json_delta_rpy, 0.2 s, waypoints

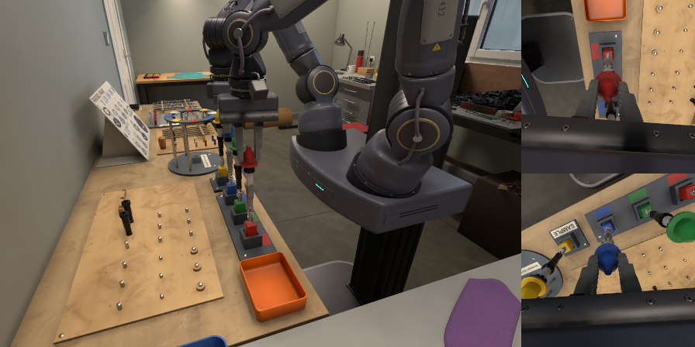R 376 -105 1004, 0 0 -100, 33 94 0, 24. L 378 95 1004, 0 0 -100, 99 -16 0, 24. Base. Camera 531 612 1230, -29 -84 -45, -94 33 0

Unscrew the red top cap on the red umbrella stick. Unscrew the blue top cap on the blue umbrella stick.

{"right": {"position": {"x": 0.3, "y": -0.2, "z": -0.1}, "rotation": {"roll": 0.0, "pitch": 0.1, "yaw": 44.2}, "grip": 0.30}, "left": {"position": {"x": 0.2, "y": -0.2, "z": 0.1}, "rotation": {"roll": 0.1, "pitch": 0.0, "yaw": 44.2}, "grip": 0.30}, "base": {"forward": 0.8, "left": -0.1, "turn_left": 0.0}}
